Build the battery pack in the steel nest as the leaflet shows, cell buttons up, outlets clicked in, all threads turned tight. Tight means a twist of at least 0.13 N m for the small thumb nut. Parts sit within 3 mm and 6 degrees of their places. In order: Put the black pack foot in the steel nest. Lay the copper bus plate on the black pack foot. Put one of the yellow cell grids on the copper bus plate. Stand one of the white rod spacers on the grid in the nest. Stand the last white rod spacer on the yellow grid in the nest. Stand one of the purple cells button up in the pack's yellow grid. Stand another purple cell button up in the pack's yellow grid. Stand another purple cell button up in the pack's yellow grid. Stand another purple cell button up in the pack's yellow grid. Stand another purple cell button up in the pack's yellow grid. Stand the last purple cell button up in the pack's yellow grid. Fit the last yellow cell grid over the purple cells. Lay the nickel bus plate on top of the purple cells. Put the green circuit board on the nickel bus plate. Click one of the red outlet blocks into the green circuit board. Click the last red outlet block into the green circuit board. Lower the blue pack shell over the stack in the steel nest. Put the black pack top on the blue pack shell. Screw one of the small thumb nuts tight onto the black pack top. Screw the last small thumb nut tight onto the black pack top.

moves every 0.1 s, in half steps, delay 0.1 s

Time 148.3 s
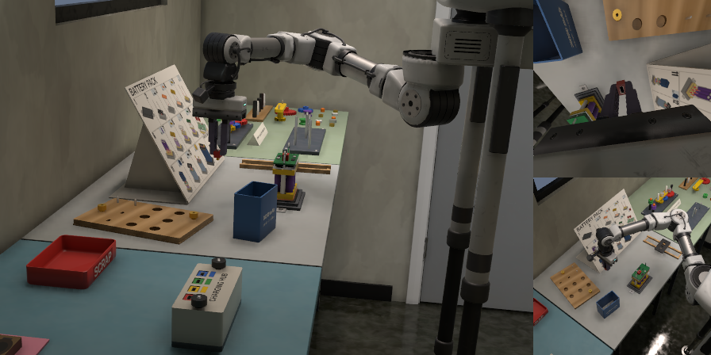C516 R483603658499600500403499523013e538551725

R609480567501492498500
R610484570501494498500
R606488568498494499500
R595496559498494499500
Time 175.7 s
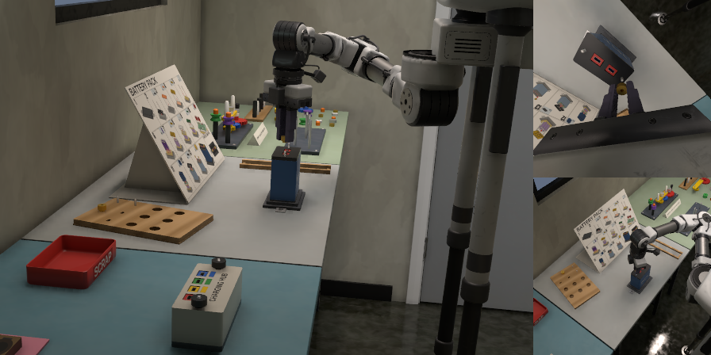C516 R517596666500600500570500428017e564555741

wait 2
R500510500
R502520501
R502524501
R501522503
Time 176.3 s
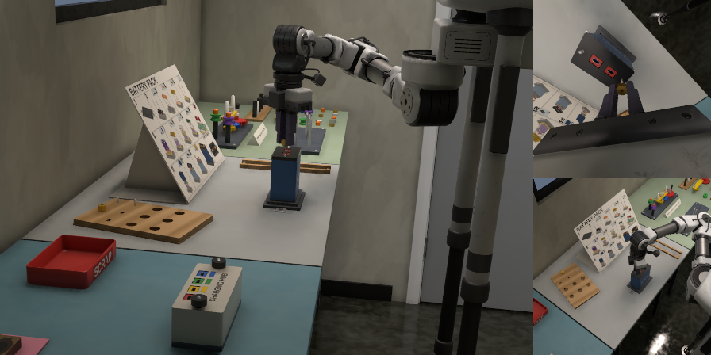C516 R517599666500600500570500428017e565556741

R502520501
R500516500
R500510500
hold
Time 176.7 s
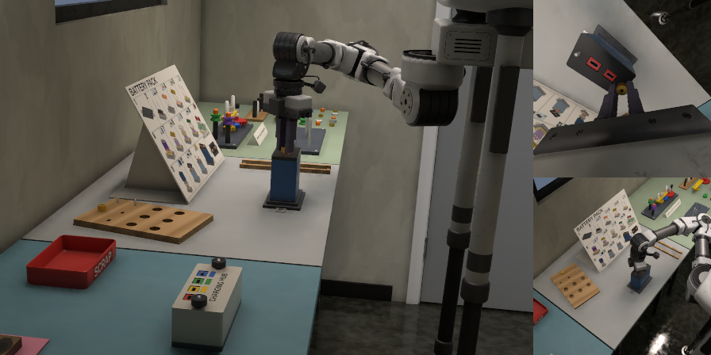C516 R517602666500600500569500428017e565559741

hold
hold
R500504500
R500510500500508500500
R500508500500548500500
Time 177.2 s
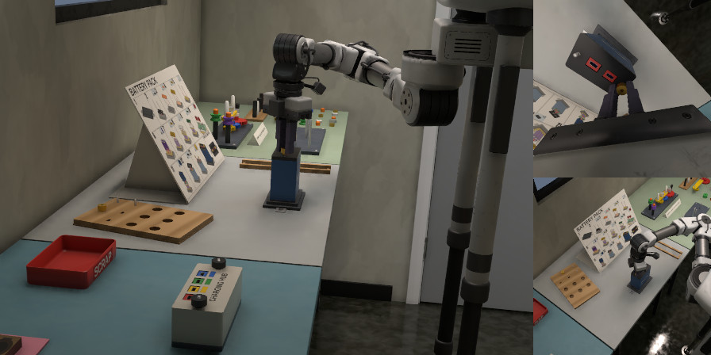C516 R517603666500600500569500428017e565559741

R500504500500594500500
R500504500500620500500
R500504500500626500500
R500504500500626500500
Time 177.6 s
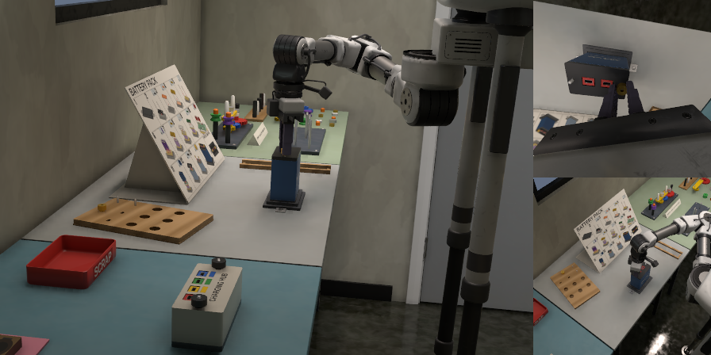C516 R518604666500600500512500401017e567554741

R500504500498626499500e516450493
R500504500498626499500
R500504500500628500500
R498504499500628500500
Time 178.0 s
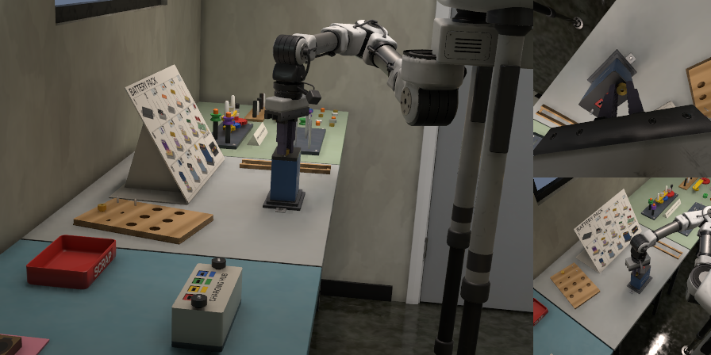C516 R518604666500600500431500428017e570544740

R500504500498626499500e506480494
R500504500498626499500e504492497
R500504500500626500500e499506502
R498504499500628500500e500498500
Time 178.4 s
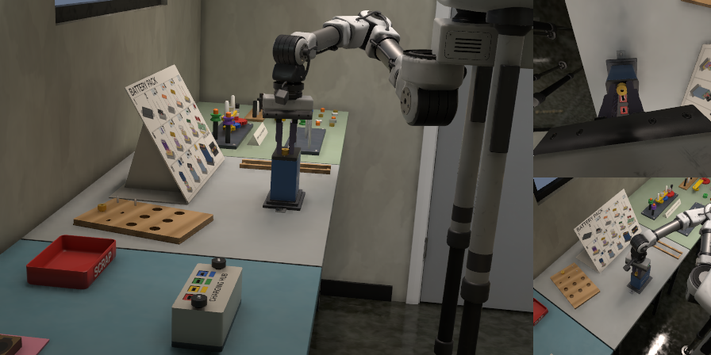C516 R518604666500600500400500508017e571538738

R498504499500628500500e498506504
R500504500498626499500e503496499
R500504500498626499500e499508502
R500504500500626500500e501496498
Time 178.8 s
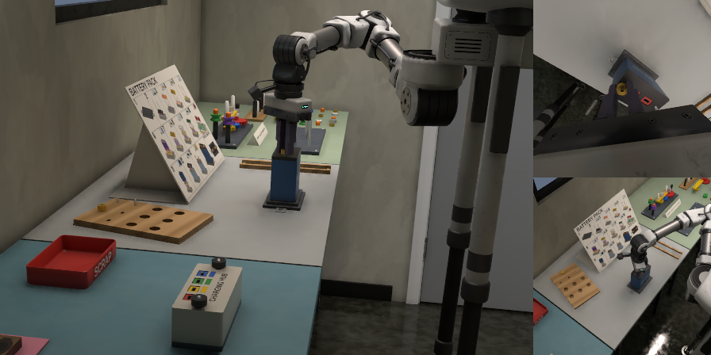C516 R518604666500600500443500582017e571538738

R498504499500626500500e496508503
R498502499500628500500e500496500
R498502499500628500500e497502501
R500502500500626500500e503494499
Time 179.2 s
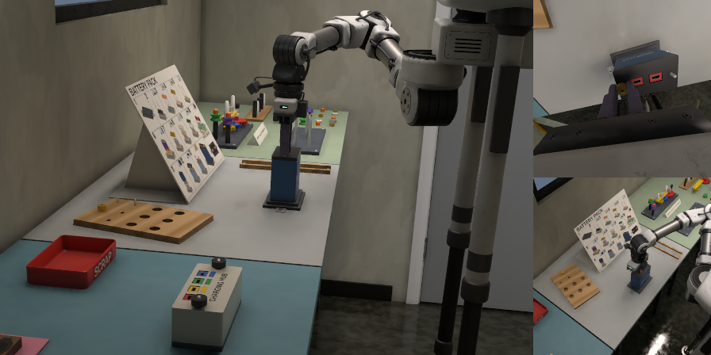C516 R518604666500600500528500596017e571538738

R500502500498626499500e499508502
R500502500498626499500e503496499
R500502500500626500500e499506502
R500502500500626500500e501496498
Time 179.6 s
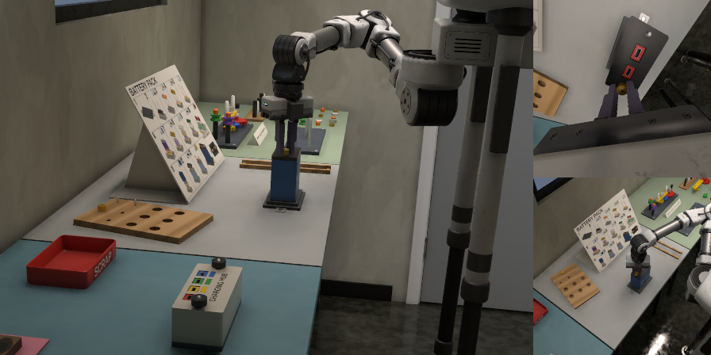C516 R518604666500600500592500538017e571538738

R498502499500616500500
R500502500500576500500
hold
R500502500500506500500
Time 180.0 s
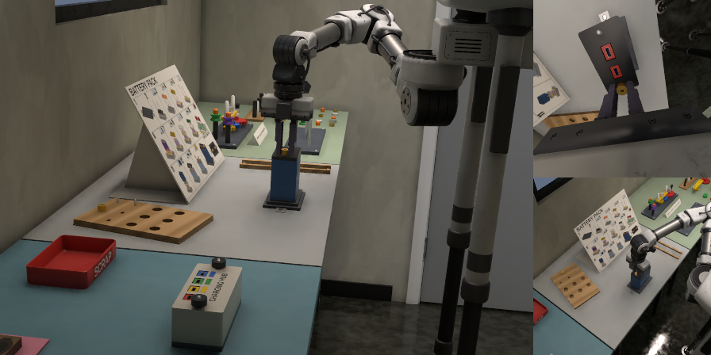C516 R518604666500600500596500473017e572534737

hold
hold
R500502500500496500510
R500500500500486500508
R500500500500446500500
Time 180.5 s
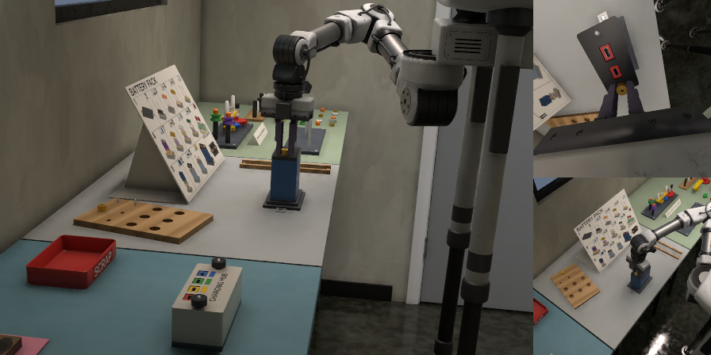C516 R518604666500600500596500473017e572534737

R500500500500402500500e488546514
R500500500500378500500
R498500499500374500500
R500500500500374500500
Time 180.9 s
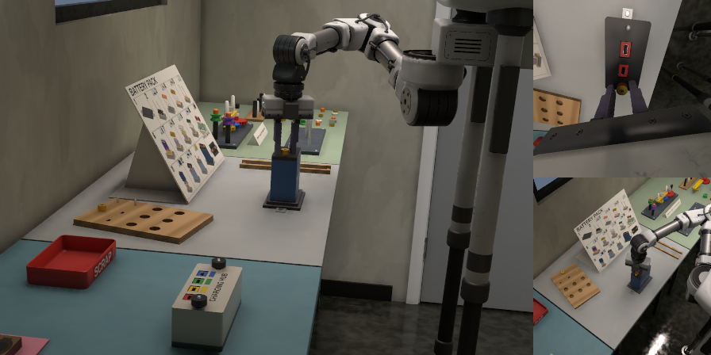C516 R518604666500600500596500529025e570541739

R500500500500374500500e485554510
R500500500500374500500
R500502500500374500500
R499502502501374503500
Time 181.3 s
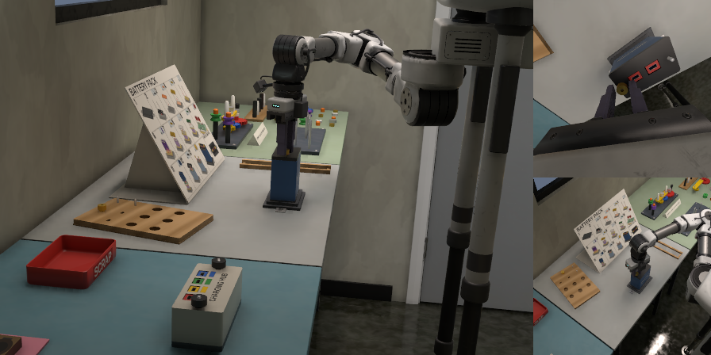C516 R518604666500600500537500593025e567552741

R500500500499374502500
R500500500500374500500e497510501
R500500500500374500500
R500500500502374501500e498498499
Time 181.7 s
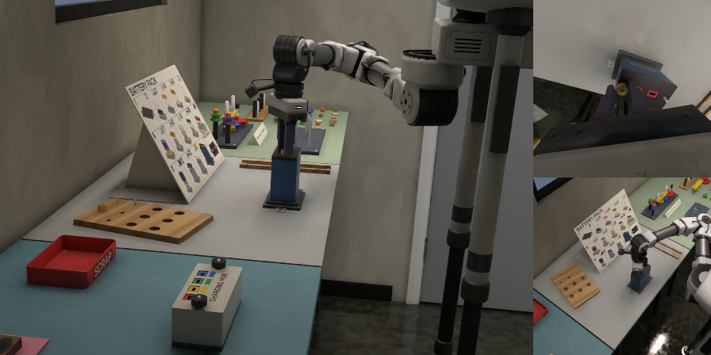C516 R517604666500600500451500587025e566558741

R500500500500372500500e502494501
R500500500500372500500
R500500500500374500500e502496501
R500500500500374500500e500498500
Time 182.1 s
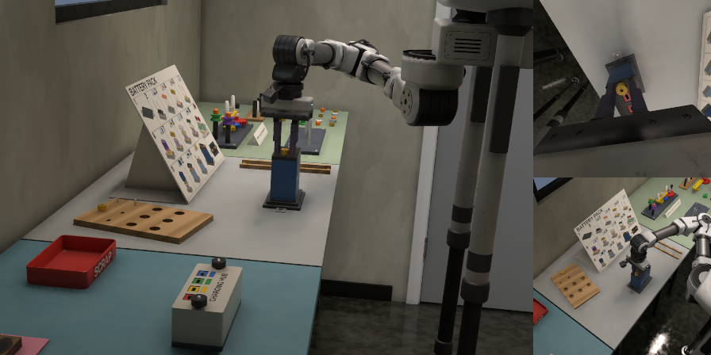C516 R517604666500600500401500516025e565559741

R500500500500374500500e498500499
R500500500500374500500e502496501
R500500500499374502500
R500500500499374502500e503496499
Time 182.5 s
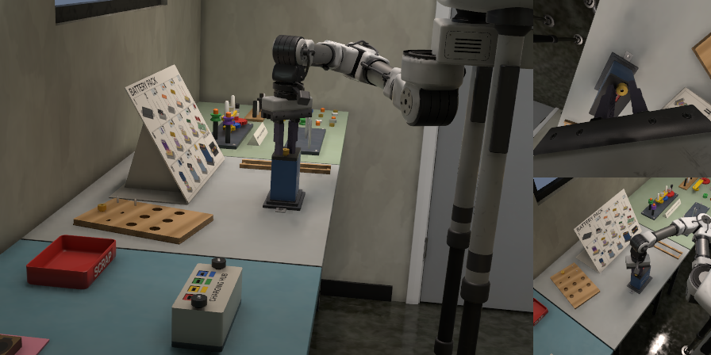C516 R517604666500600500425500434025e565558741

R500500500500374500500e502496501
R500500500502374501500e496500498
R500500500500372500500e500500500
R500500500500372500500e498502499
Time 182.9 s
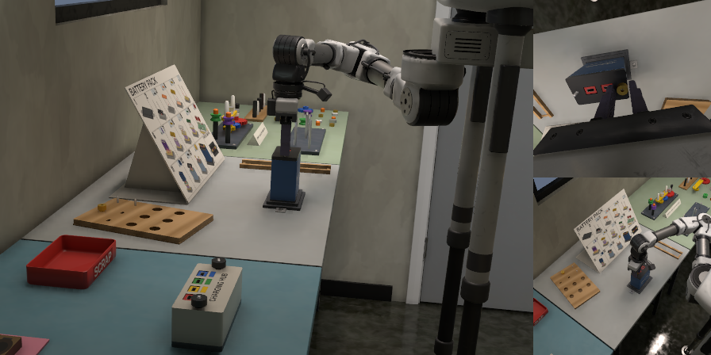C516 R518604666500600500505500400025e566559741

R500500500500382500484
R500500500500426500500
R500500500500482500500
R500500500502548501500
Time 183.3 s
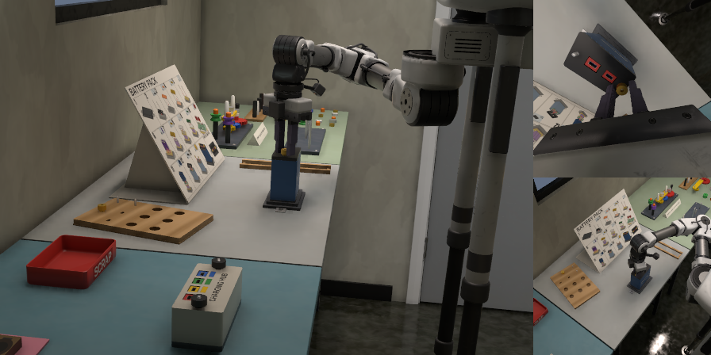C516 R517604666500600500573500431025e565561741

R500500500502596501500
R500500500500620500500
R500500500500626500500
R500500500500628500500
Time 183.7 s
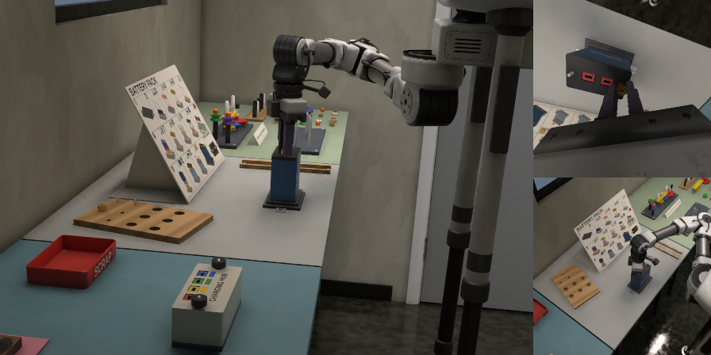C516 R517604666500600500527500404017e566556741

R500500500500626500500
R500500500500626500500
R500500500500626500500
R500500500500626500500e516444488
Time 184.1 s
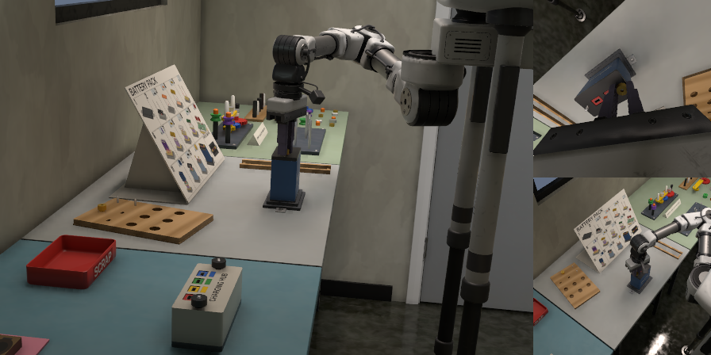C516 R517604666500600500442500419017e569547740

R500500500500626500500e513454489
R500500500500628500500e505484496
R500500500500628500500e502498501
R500500500500626500500e499502502
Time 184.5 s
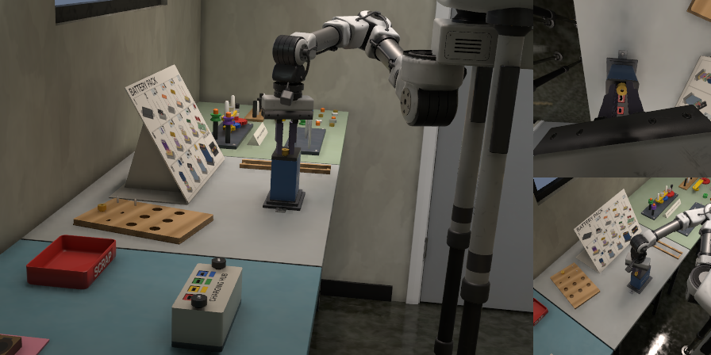C516 R518604666500600500400500495017e571539738

R500500500500626500500e504496502
R500500500500626500500e500500500
R500500500500626500500e502498501
R500500500500626500500e499504502
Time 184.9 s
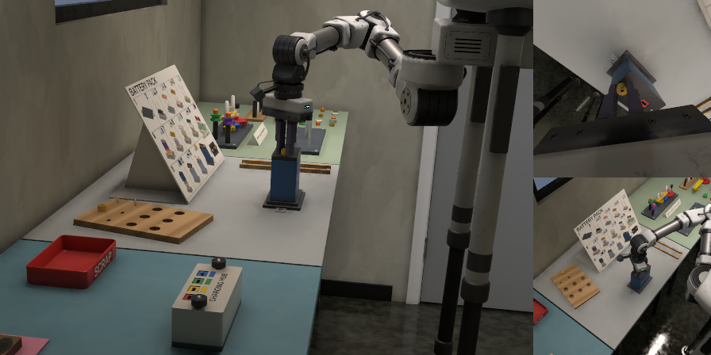C516 R518604666500600501433500575017e571538738

R500500500500626500500e502498501
R500500500500626500500e500500500
R500500500500628500500e503494499
R500500500500628500500e501504503
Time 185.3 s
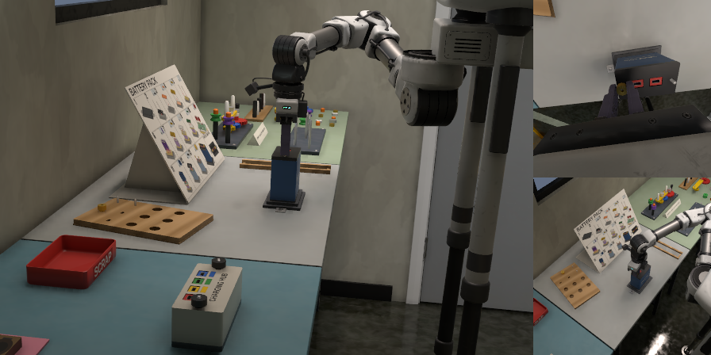C516 R518604666500600501516499599017e571538738

R500500500500626500500e502498501
R500500500500626500500e501502503
R500500500500626500500
R500500500500626500500e504490497
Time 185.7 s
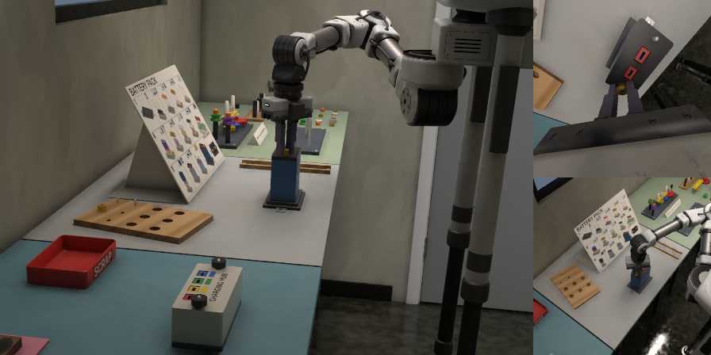C516 R518604666500600500587500549017e571538738

R500500500500618500500e503496499
R500500500500578500500
R500500500500532500500
hold
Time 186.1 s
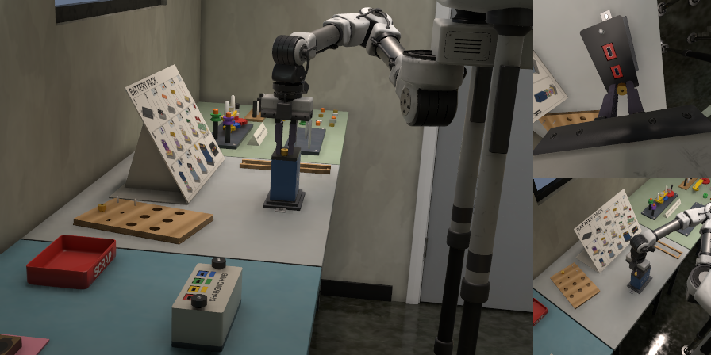C516 R517604666500600500597500475017e572536738

hold
R500500500500498500510
R500500500500488500508
R500500500500446500500
R500500500500402500500
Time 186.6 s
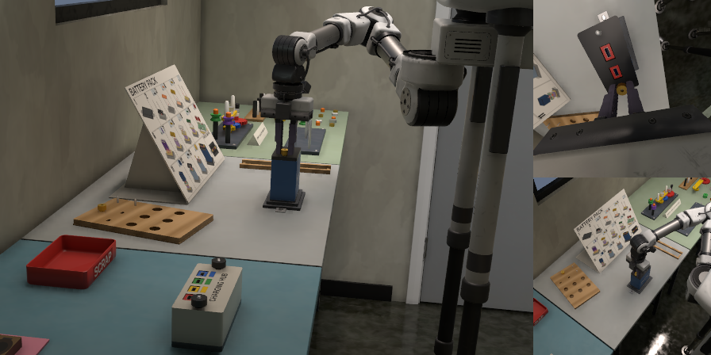C516 R518604666500600500597500475017e572536738

R500500500499380502500e486556513
R500500500499374502500
R500502500500374500500
R500500500502374501500
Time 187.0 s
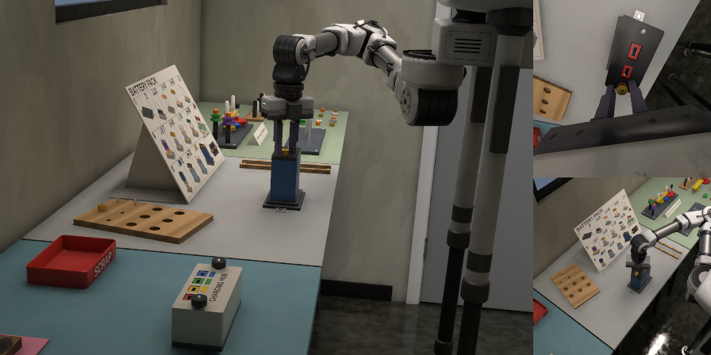C516 R518604666500600500587500549025e569546740

R500500500502374501500
R500500500500374500500e485548503
R500500500500374500500
R500500500500374500500e495520502
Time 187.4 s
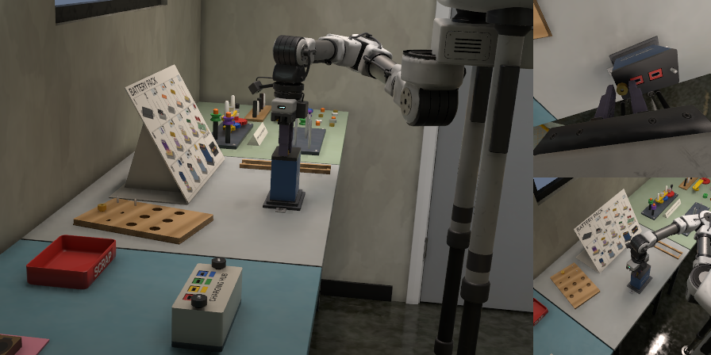C516 R518604666500600500516500599025e567555741

R500500500500372500500e498500499
R500500500500374500500
R500500500500374500500e500498500
R500500500500374500500
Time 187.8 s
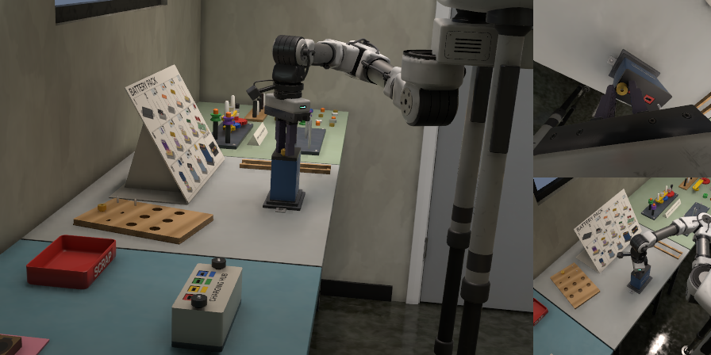C516 R518604666500600500433500574025e565558741

R500500500501374503500e501496498
R500502500499374502500e506496501
R499500502500374500500
R500500500500372500500e502498501
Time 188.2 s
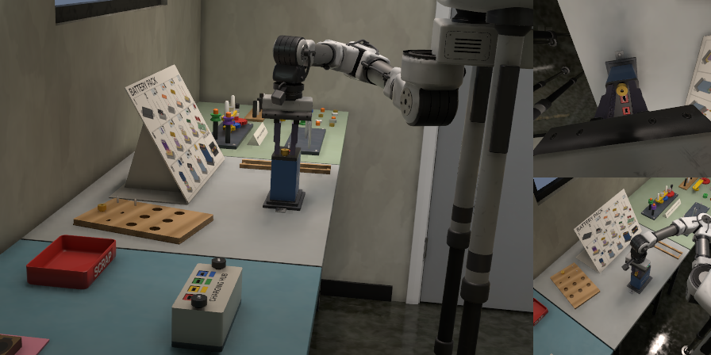C516 R517604666500600500400500495025e566558741

R500500500500372500500e500500500
R500500500502374501500e498498499
R500500500500374500500e502496501
R500500500500374500500
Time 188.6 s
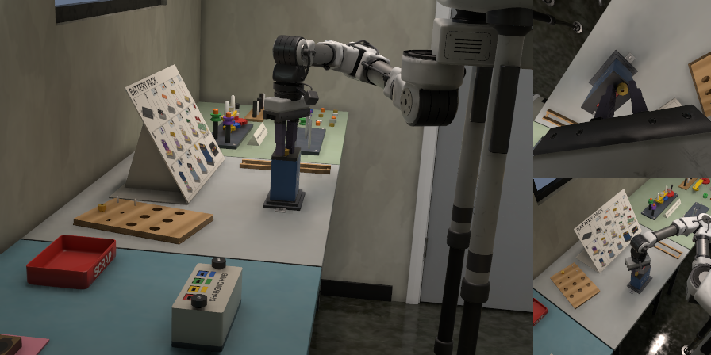C516 R517604666500600500442500419025e566558741

R500500500500374500500e502496501
R500500500500374500500e502496501
R500500500502374501500
R500500500500382500484
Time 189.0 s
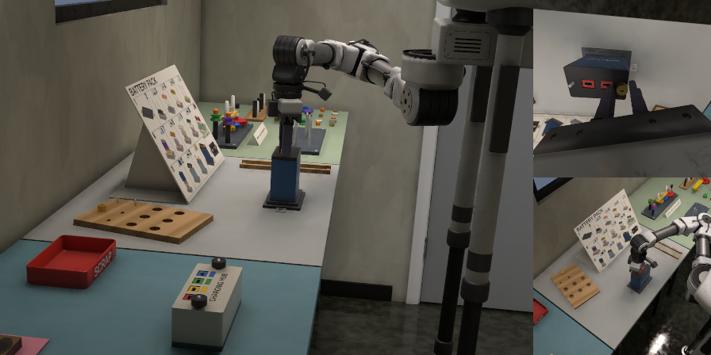C516 R517604666500600500527500404025e566558741

R500500500500424500500
R500500500500480500500
R500500500500548500500
R500500500500596500500
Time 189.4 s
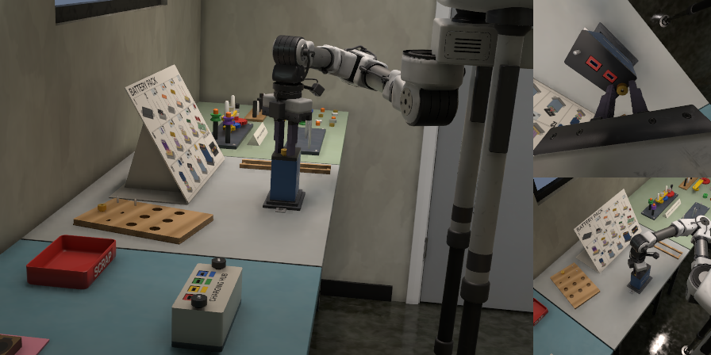C516 R517604666500600500572500431025e564562741

R500500500500622500500
R500500500500626500500
R500500500500626500500
R500500500500626500500e515448494
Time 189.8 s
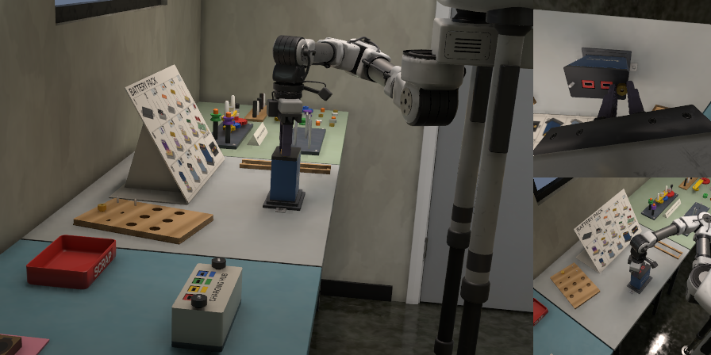C516 R517604666500600500505500400017e566555741

R500500500500628500500
R500500500500628500500
R500500500498626499500
R500500500498626499500
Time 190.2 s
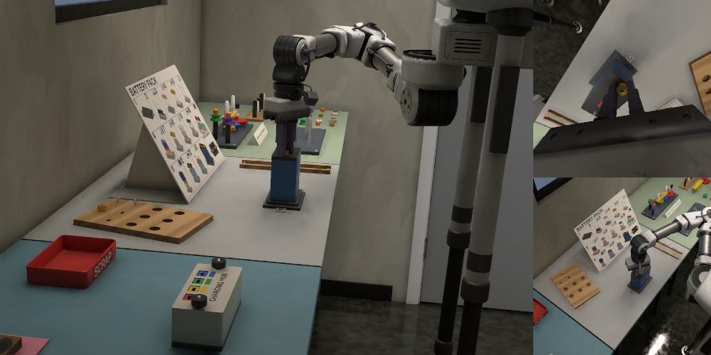C516 R517604666500600500425500434017e569545740

R500500500500626500500e506476494
R500500500500626500500e503484495
R500500500500626500500e498500499
R500500500500626500500e501496498
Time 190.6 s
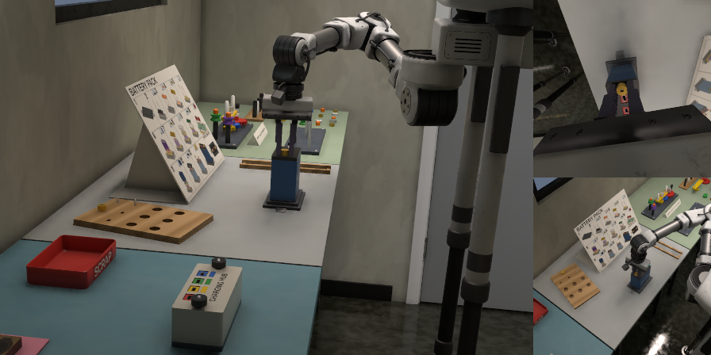C516 R517604666500600500401500517017e571539739

R500500500500626500500e497506501
R500500500498628499500e501496498
R500500500498628499500e496504498
R500500500500626500500e501496498
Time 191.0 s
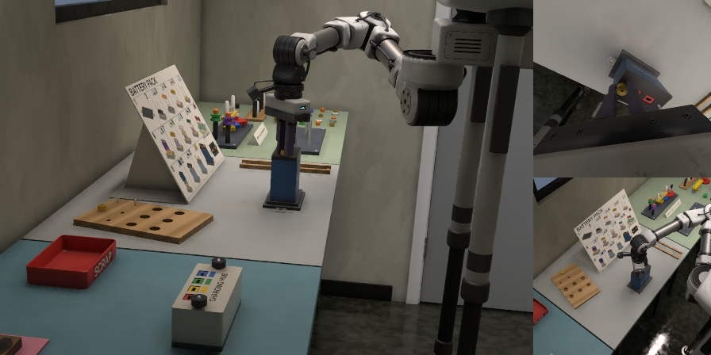C516 R517604666500600500452500587017e571538738

R500500500500626500500e499506502
R500500500500626500500e501494498
R500500500500626500500e497502501
R500500500498626499500e501498498
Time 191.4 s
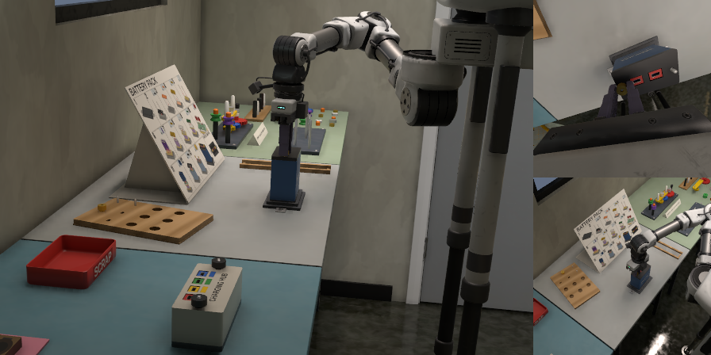C516 R517604666500600500538500593017e571538738

R500500500498626499500e497510501
R500500500500628500500e501496498
R500500500500628500500
R500500500500618500500
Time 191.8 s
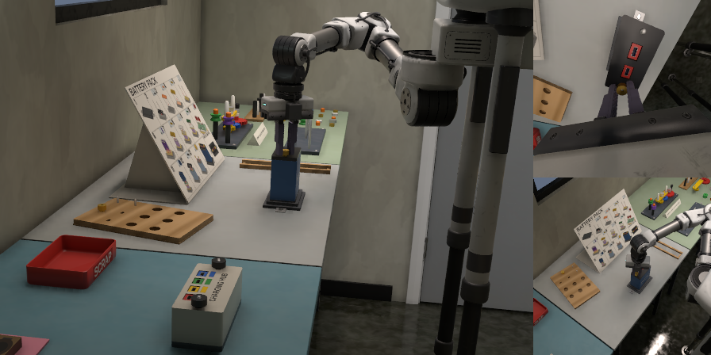C516 R517604666500600500596500529017e571539738

R500500500500576500500
R500500500500532500500
hold
hold
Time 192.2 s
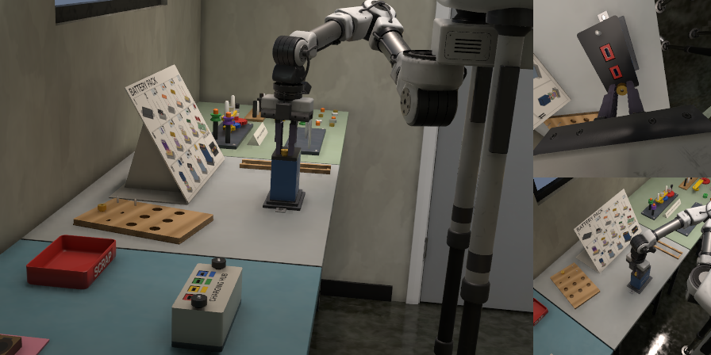C516 R517604666500600500596500472017e573531736

R500500500500496500510
R500500500500486500508
R500500500500446500500
R500500500500404500500e487548516
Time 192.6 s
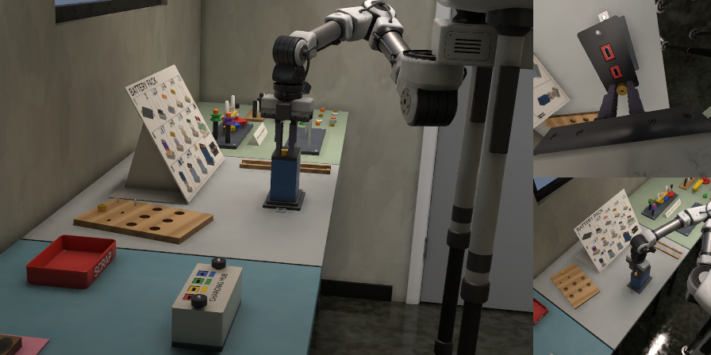C516 R518604666500600500597500476023e573532736

R500500500500380500500
R500500500500374500500
R500500500500374500500
R500500500500374500500
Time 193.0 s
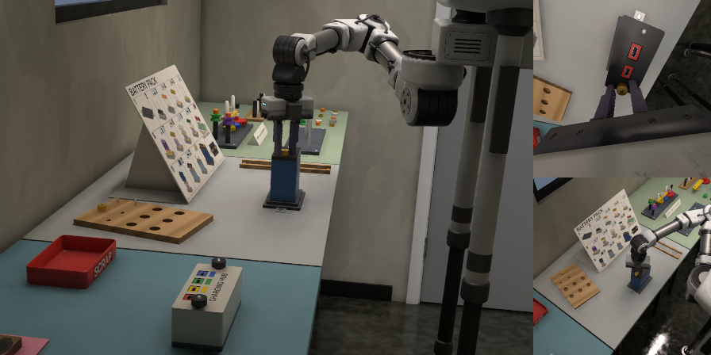C516 R517604666500600500587500549025e570542739

R500500500500374500500e484550507
R500500500500374500500
R500500500500374500500
R500500500501374503500
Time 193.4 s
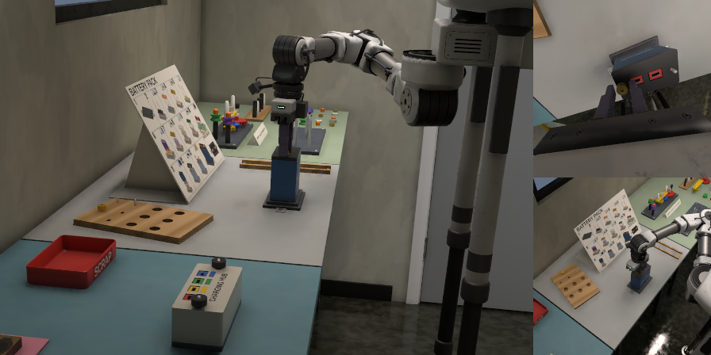C516 R518604666501600500516500599025e567552741

R500500500499374502500
R500502500500372500500e496512500
R498502499500372500500
R500500500502374501500e497506501
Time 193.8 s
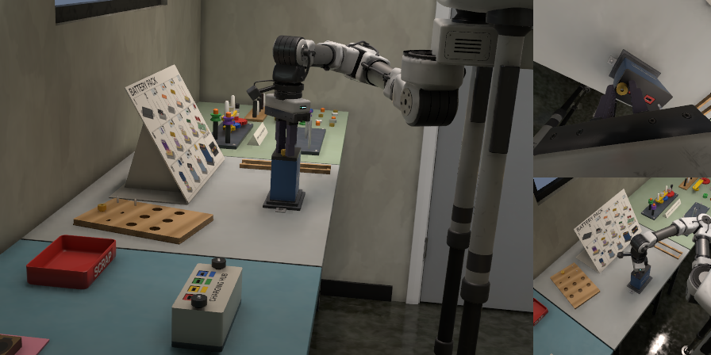C516 R517604666500600500433500574025e566559741

R500500500500374500500e502496501
R500500500500374500500
R500500500500374500500e501490498
R500500500500374500500e502496501
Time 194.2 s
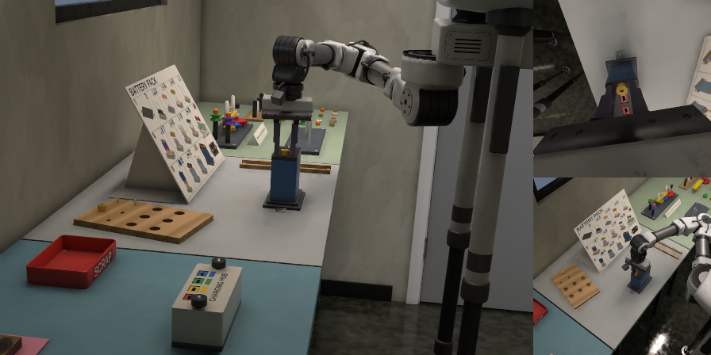C516 R517604666500600500400500494025e565559741

R500500500500374500500e498500499
R500500500500374500500e502496501
R500500500500374500500
R500500500500374500500e500498500
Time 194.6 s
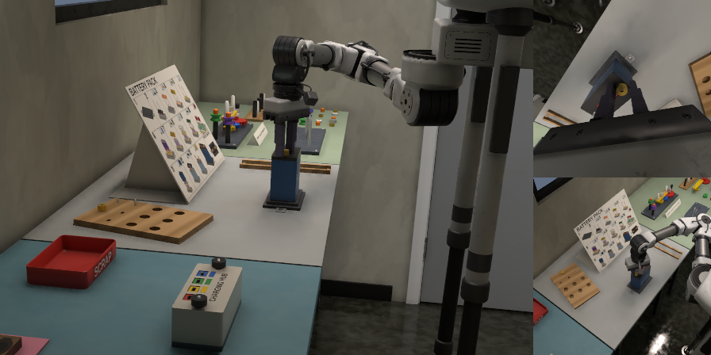C516 R517604666500600500442500419025e565558741

R500500500499372502500e503498499
R499500502499372502500
R500500500500374500500
R500500500502382501484
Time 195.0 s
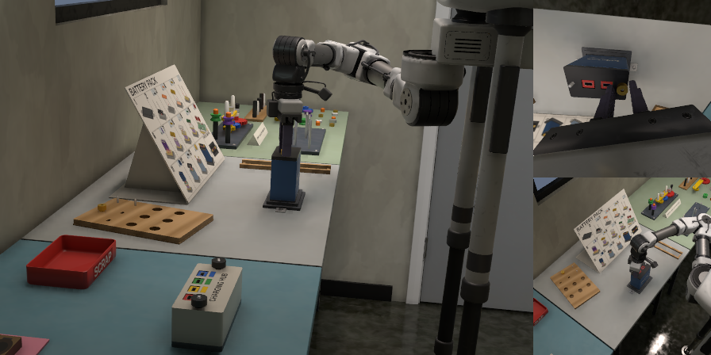C516 R517604666500600500527500404025e566560742

R500500500502426501500
R500500500500482500500
R500500500500548500500
R500500500500596500500
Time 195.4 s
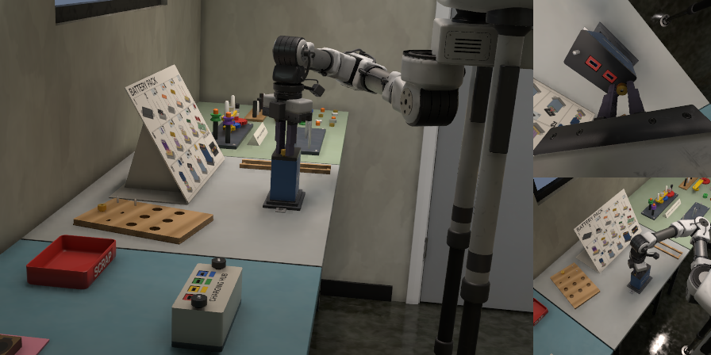C516 R517604666500600500572500431018e564565741

R500500500500622500500
R500500500498626499500e514454499
R500500500498626499500
R500500500500626500500
